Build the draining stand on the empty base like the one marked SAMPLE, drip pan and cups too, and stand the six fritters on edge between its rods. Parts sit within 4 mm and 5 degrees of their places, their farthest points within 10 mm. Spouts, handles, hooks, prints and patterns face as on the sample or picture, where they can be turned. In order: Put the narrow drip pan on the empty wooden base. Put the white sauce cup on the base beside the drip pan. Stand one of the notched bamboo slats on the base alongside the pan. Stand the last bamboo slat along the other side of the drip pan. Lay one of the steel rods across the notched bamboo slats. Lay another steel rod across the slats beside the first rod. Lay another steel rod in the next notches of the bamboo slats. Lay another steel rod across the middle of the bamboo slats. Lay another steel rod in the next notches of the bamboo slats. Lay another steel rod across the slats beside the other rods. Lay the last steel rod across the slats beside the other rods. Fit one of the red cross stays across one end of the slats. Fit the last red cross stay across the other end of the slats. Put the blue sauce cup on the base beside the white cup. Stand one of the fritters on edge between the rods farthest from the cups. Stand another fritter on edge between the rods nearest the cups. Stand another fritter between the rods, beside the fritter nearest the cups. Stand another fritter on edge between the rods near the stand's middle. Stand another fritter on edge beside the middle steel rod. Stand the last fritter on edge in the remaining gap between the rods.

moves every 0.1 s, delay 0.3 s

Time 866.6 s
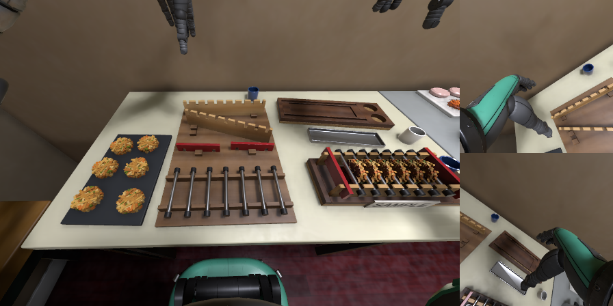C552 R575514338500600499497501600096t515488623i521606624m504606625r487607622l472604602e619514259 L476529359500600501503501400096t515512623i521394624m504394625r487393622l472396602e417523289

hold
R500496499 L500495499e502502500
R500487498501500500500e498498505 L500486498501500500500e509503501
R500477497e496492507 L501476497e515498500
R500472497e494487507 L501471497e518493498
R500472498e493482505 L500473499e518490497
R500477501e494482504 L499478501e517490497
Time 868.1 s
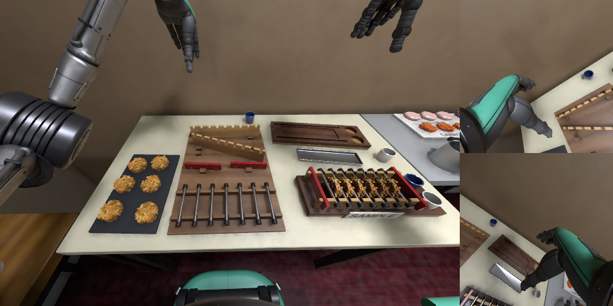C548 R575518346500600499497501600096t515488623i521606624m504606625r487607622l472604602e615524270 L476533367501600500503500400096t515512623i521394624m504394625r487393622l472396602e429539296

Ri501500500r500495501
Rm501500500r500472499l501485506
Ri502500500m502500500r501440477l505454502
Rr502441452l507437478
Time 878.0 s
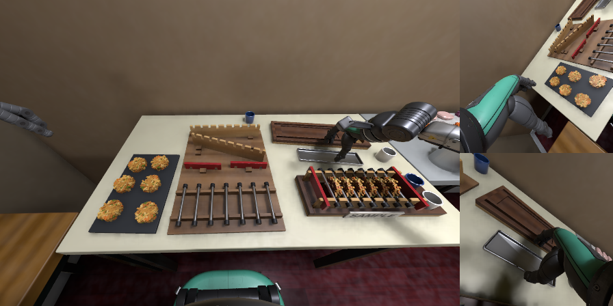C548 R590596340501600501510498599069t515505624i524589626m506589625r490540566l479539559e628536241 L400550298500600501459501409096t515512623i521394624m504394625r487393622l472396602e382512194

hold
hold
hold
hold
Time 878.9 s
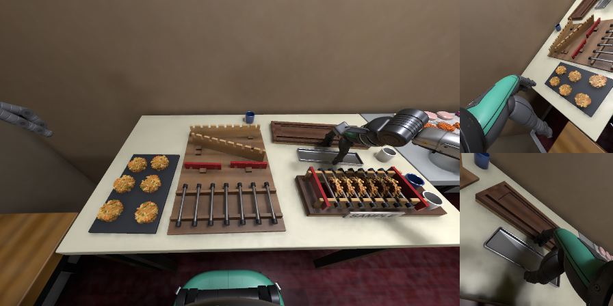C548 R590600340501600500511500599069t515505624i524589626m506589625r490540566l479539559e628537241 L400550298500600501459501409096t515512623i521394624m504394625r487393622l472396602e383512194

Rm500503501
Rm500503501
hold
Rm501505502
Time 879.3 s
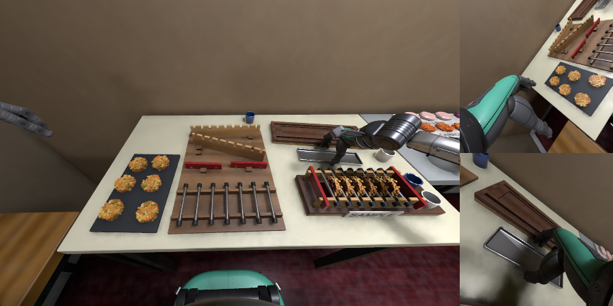C547 R590601341501600503512497599068t515505624i524589626m506587624r490540566l479539559e628538243 L400550298500600501459501409096t515512623i521394624m504394625r487393622l472396602e383512194

R501509499
R501505499m501506502
R500504497
R500504496
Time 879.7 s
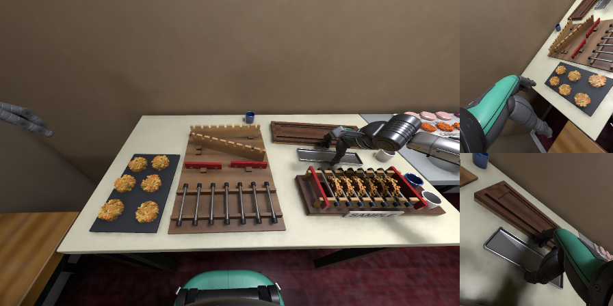C547 R590601341501600504512496599068t515505624i524589626m506586625r490540566l479539559e628538242 L400550298500600501459501409096t515512623i521394624m504394625r487393622l472396602e383512194

R499505494
R499506493
R499506493
Rm500498499
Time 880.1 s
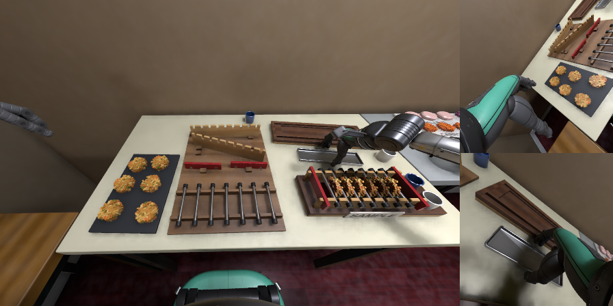C548 R590601339500600502512498599071t515505624i524589626m507592626r490540566l479539559e628537241 L400550298500600501459501409096t515512623i521394624m504394625r487393622l472396602e383512194

Rm500497499
Ri499499500
hold
R500500500
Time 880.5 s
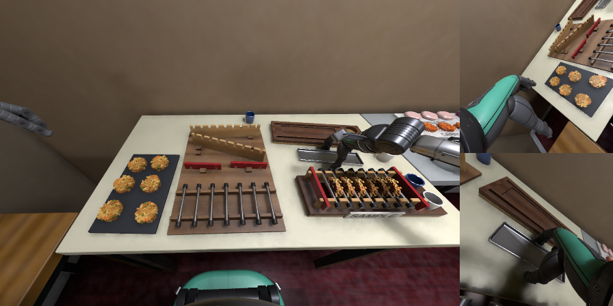C548 R589603337500600500511500599071t515505624i524590626m507591626r490540566l479539559e628536240 L400550298500600501459501409096t515512623i521394624m504394625r487393622l472396602e382512193

R500501500
R500503500
R500504500
R500504500
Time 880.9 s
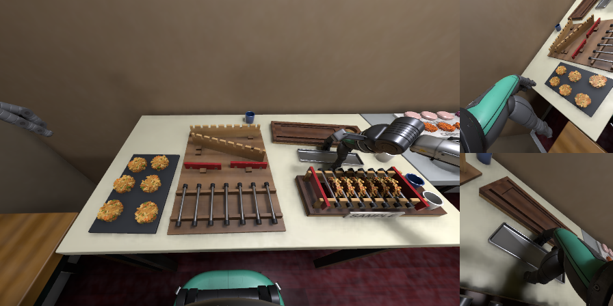C548 R589603337500600500511500599070t515505624i523589626m507590626r490540566l479539559e628537240 L400550298500600501459501409096t515512623i521394624m504394625r487393622l472396602e382512194

R500500500
hold
Rm500499500
hold
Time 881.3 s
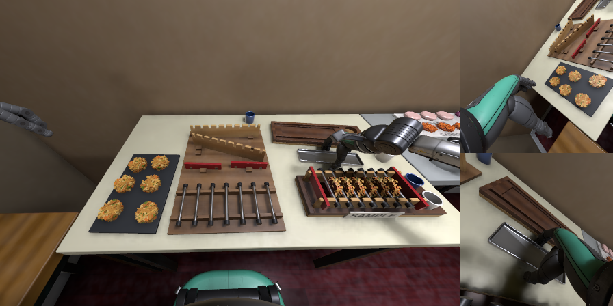C548 R590603338500600500511500599070t515505624i523589626m506589625r490540566l479539559e628537240 L400550298500600501459501409096t515512623i521394624m504394625r487393622l472396602e383512194

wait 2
R501500499t500504500i500496500m500496500
hold
Rt500502500i501500500m500499500
Rt500505500i500499500m500499500l500500499
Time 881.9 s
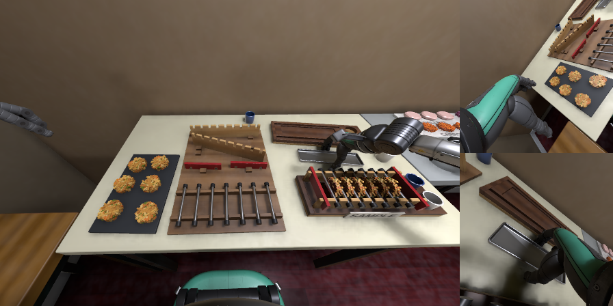C548 R589603337500600500511500599069t515505624i523589626m507589625r490540566l479539559e628537240 L400550298500600501459501409096t515512623i521394624m504394625r487393622l472396602e383512194

Rt500511500i500496500m500495500r500500497l500500497
Rt500513500i499494500m500494500
Rr500500497
Rt500505500i500496500m500495500r500500497l501501498
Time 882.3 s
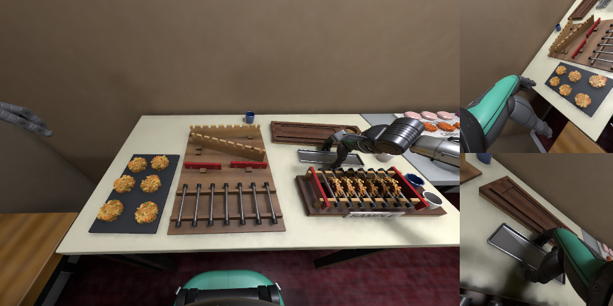C548 R590603337500600500511500599063t515509624i524587626m507586625r490540566l479539559e628537240 L400550298500600501459501409096t515512623i521394624m504394625r487393622l472396602e383512194

R500500501t500498500i501499500m500499500l501501498
Rr499501499l500501499
Rr500501501l500500501
Rt500502500m500499500r500500503l500499502
Rt500507500i499497500m500497500r500500502
